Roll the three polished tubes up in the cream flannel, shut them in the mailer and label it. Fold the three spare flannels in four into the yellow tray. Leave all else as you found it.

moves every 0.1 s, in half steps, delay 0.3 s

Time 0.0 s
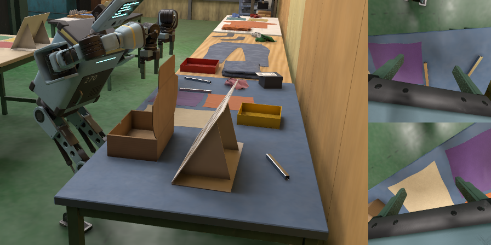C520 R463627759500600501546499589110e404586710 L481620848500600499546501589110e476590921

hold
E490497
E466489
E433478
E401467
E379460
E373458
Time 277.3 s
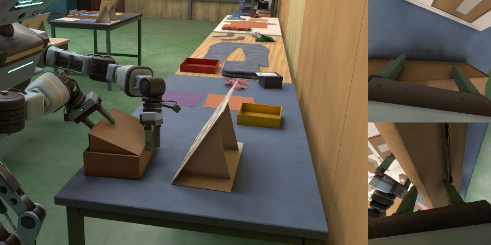C520 R436636604565572523424564514057e385594516 L478655601504596473480474405103e421600671

R496504501504502524500
R494504501504500526504
R490502502505500528500
R490500502504500526500
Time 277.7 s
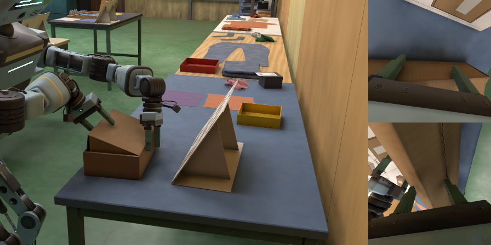C520 R435638604558578524419556516064e385593516 L478655601504596473480474405103e421600671

R494502501503500516500
R496502501
hold
hold
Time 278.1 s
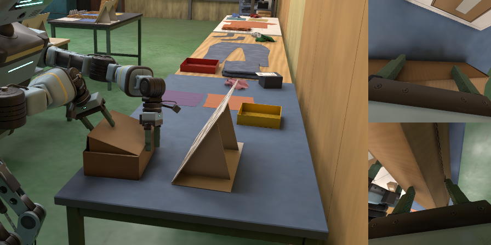C520 R433638605545586526411541517069e385591516 L478655601504596473480474406103e421600671

R496508501501500504503
R492512501501500508505
R490514502502500510500
R492514501502500510500
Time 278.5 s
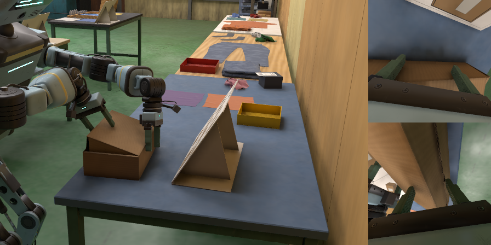C520 R433638605544586527410540517070e385591516 L478655601504596473480474405103e421600671

R492514501502500510500
R494514501502500510503
R494514501502500510500
R496512501501500508500
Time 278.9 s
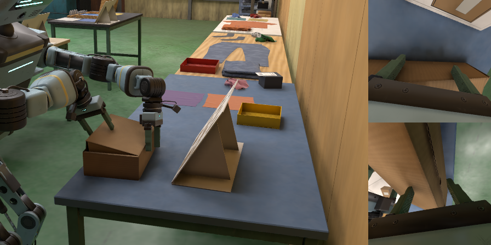C520 R431641605538588528408534518074e386593516 L478655601504596473480474405103e421600671

R496512501501500506500
R494512501501500506500
R496512501501500508500
R498512500501500506503
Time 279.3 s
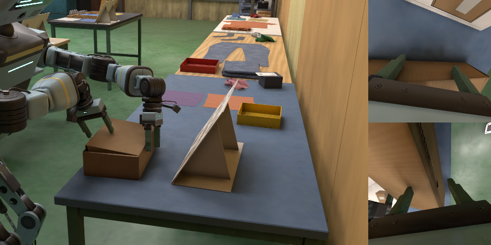C520 R430643605533590529406529518077e386594517 L478655601504596473480474405103e421600671

R498508500501500504500
R500502500
hold
hold
